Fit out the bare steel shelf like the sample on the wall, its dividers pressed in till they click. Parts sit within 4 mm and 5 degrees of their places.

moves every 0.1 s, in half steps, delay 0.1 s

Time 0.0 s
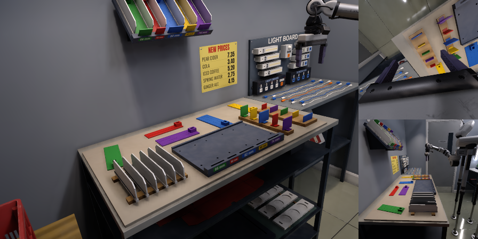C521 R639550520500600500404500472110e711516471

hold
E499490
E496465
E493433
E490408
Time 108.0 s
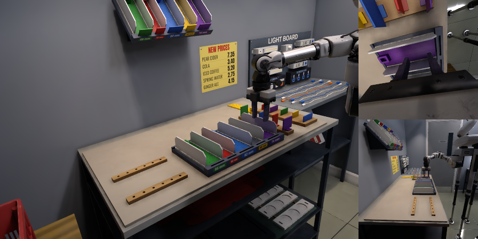C521 R576596487501600500555500416046e665527481

hold
hold
R504500514
R507500533500500500503
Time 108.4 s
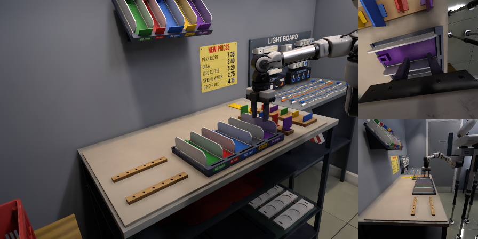C521 R575596487501600500555500416046e664527481

R513498561
R518498585
R523498598
R524500604
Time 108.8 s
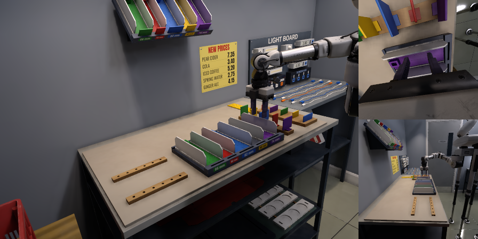C521 R578596499501600500555500416049e666528480

R523500605
R523500605
R523502605502500501500
R522506607
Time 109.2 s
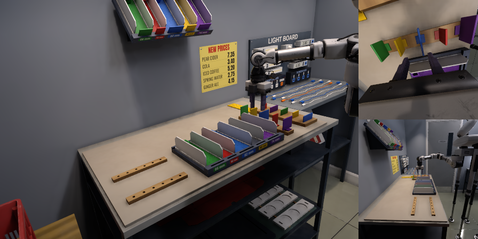C521 R584596525501600500555499416049e663532483

R522510607
R522514607
R523522605
R523530605502500501500
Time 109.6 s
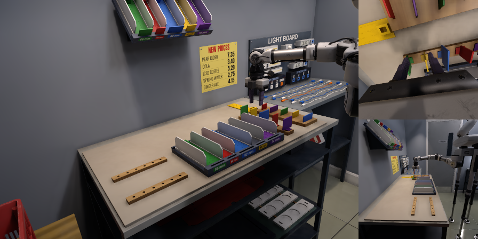C521 R589598545500600500555500416049e657536487

R521534597
R518536585
R511532560
R506526540
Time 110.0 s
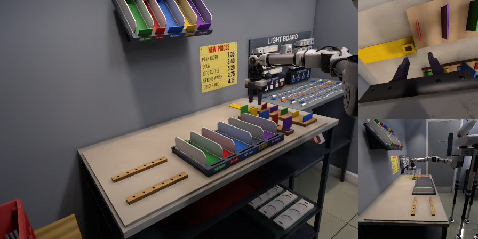C521 R594606567500600499555500416049e644544493

R503516520
hold
R500500500500500500500
hold
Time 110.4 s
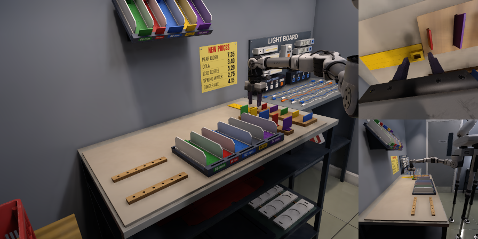C521 R595609570500600500555500416049e642545493

hold
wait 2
R497502501
R497506501
R496510500500502500500
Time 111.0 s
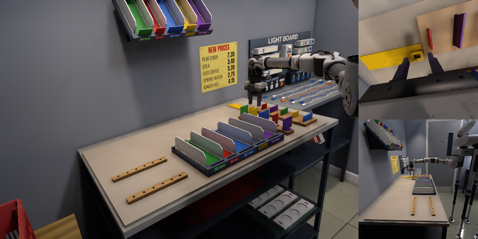C521 R595609570500600500555500416049e642546493

R495512502
R495512502
R497510501
R497510501
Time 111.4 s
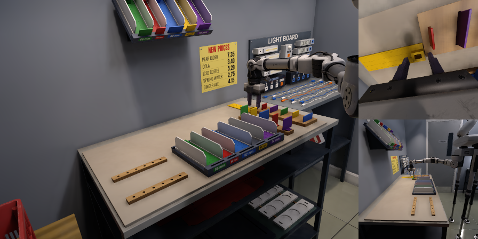C521 R594611571500600500554500416049e641547494

R496510503
R496512503
R498512504
R498510504
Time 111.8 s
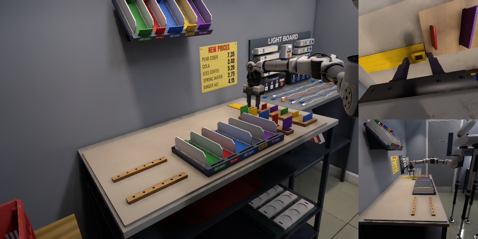C521 R593614571500600500554500416049e639548494

R497508505
R494504506
R493504510
R492504511
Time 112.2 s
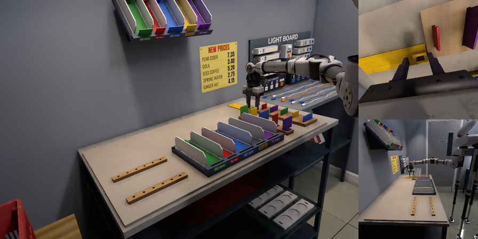C521 R593615572500600500554500416049e638549494

R501502498500500500500
hold
hold
hold
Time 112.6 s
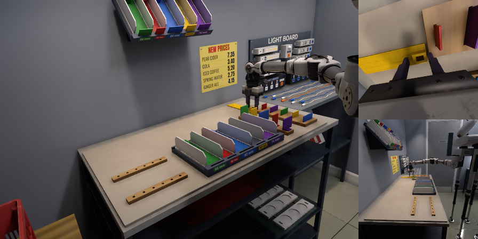C521 R592615572501600500554499416048e637549494

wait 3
R500500500
hold
R496498503501502503500
R494498508
R494500511
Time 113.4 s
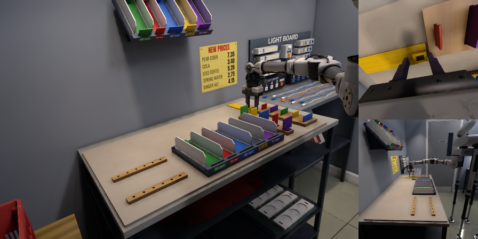C521 R592615572500600500553500415049e637549494

R493500510
R493500510
R493500510
R494500511
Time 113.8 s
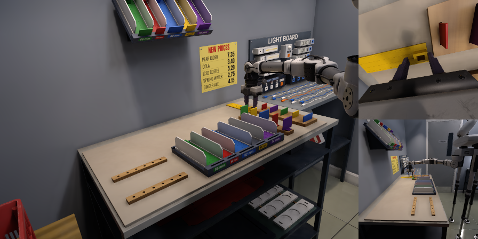C521 R591615575499600500553500415049e634550495

R493500510500502500500
R499500502
R504500493
R506498492
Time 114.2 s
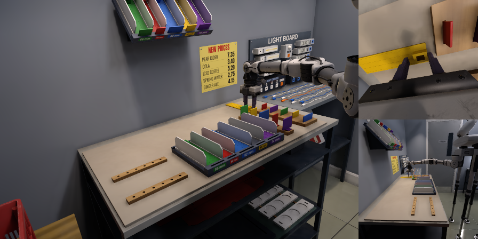C521 R590615576499600500553500415049e630550495

R505498496
hold
hold
R501508498503500499500
R501514498503502499500
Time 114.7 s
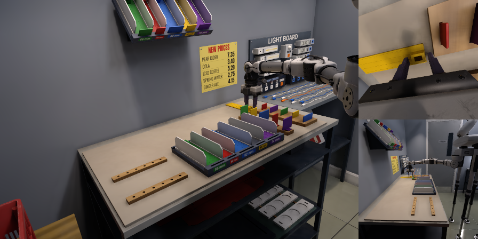C521 R591614575499600500553500415049e633550495

R501514498
R500510500
R500506500
hold
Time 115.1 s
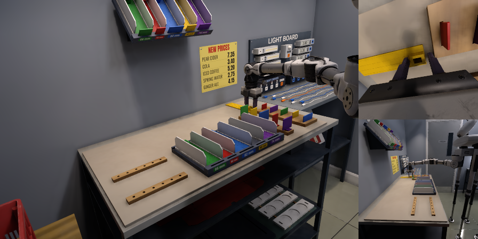C521 R591617574500600501552501414049e634551495

R500500500500500500460
R502500501500500500460
R500500500500500500460
R500500500
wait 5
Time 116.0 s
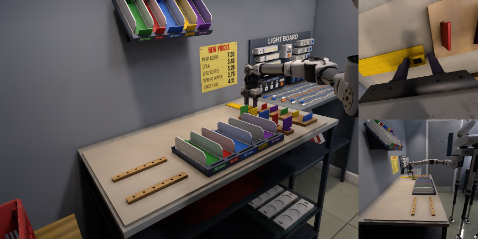C521 R591617574500600501552501414049e634551495

R500500500500500500462
hold
hold
R500484500
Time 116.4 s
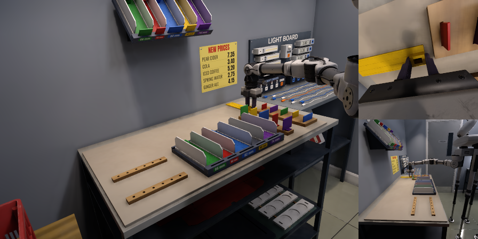C521 R591617574500600501552501414034e634551495

R498466499502498501500
R495452493502490501500
R490446481500478500500
R478442465500458500500
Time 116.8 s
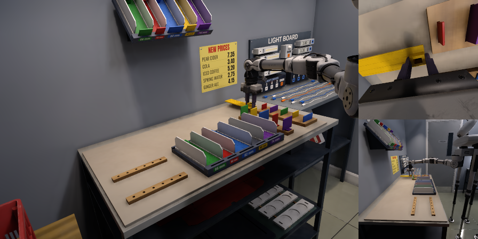C521 R590610573500600501556501417034e635548495

R469442452500440500500
R464446445500430500500
R461454441500428500500
R461470441498426499500
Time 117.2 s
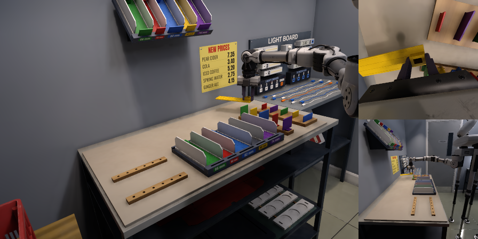C521 R583598563499600501587501450034e640540493

R461482441497426501500
R462492439499426502500
R462494439500426500500
R461496441500426500500
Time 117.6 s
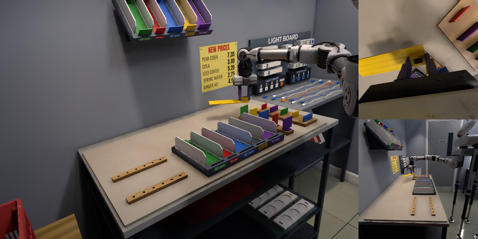C521 R575595550499600500600501504034e644537492

R461498441500426500500
R463498442498426499500
R463498442498426499500
R461500441499426502500
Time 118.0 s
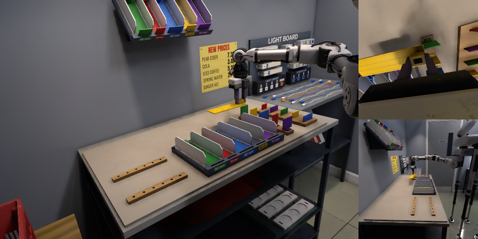C521 R565594536500600499578500562034e644537492

R462500439499426502500
R462498439498426499500
R461498441498426499500
R461500441500426500500
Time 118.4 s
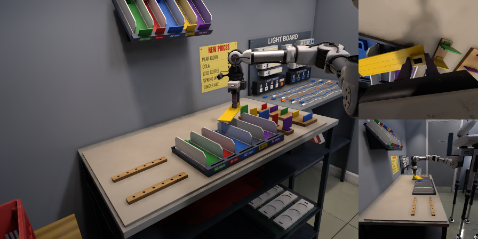C521 R558594524501600499540501592034e642538492

R463500442500426500500
R463500442500426500500
R463500442500428500500
R465500447500432500500
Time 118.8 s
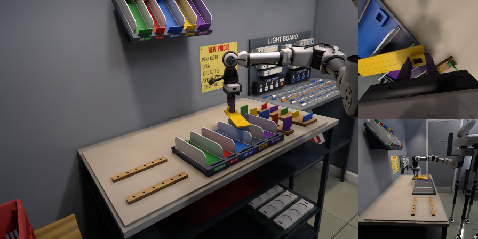C521 R550594512501600500485500599034e638538493

R470500455498442499500
R478500465498458499500
R486500479500474500500
R494500490500488500500
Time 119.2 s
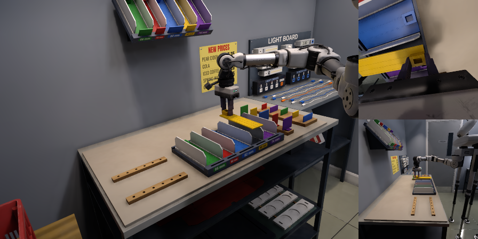C521 R544594503502600501447500585034e633539494

hold
hold
hold
R496516503496500500500
R492534502492498502500
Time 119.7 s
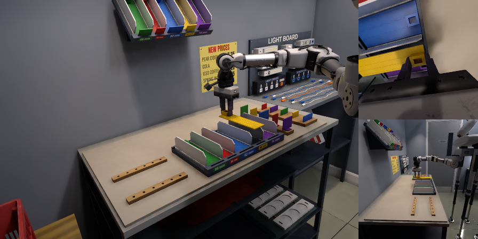C521 R544594502502600500446501584034e632539494

R493546501491500504500e497540505
R498550499491500504500
R501550498492500502500
R500544500492500502500
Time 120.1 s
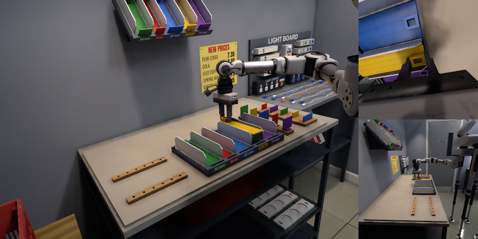C521 R542603502500600494446505584034e632546495

R500532500
R502520501
R501512503
R500506504503500499500
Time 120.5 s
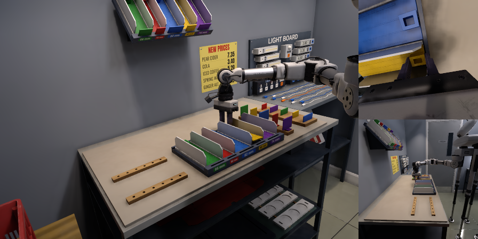C521 R542611502498600491445507584034e633551495

R500504504506500497500
R500504500510500494500
R499506497512500495500
R499506497510500498500
